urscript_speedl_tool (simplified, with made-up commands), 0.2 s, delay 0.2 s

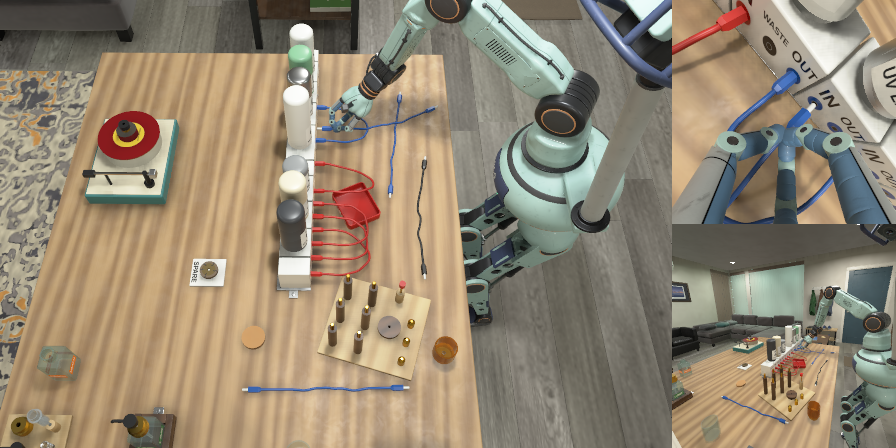R -6 1416 1151, -57 81 -17, -35 -5 93, 0, tips 0 -6 145, 3 3 141, -7 8 146. Base. Camera 1469, 0 87 50, 100 0 0

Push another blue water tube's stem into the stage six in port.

speedl(in_tool([0.010, 0.008, 0.012, 0.00, 0.00, 0.00]), a=5)
rq_move(255)
set_thumb([0.000, 0.000, 0.000])
set_index([0.000, 0.000, 0.000])
set_middle([0.000, 0.000, 0.000])
set_base([0.000, 0.000, 0.00])
